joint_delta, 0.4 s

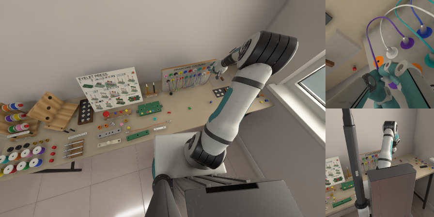R joints 32 35 93 31 36 -65, 664 -281 203, 44 9 -89, 88 16 45, 33, tips 0 28 100, 7 1 143, 12 21 150, -13 17 146, -8 1 144. Torso joints 709. Base. Camera 8 179 837, 48 -4 -88, -8 -100 0

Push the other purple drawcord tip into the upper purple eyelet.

R494512487500496505497t500500500i483501488m497501499r505499499l518502487 B500500500
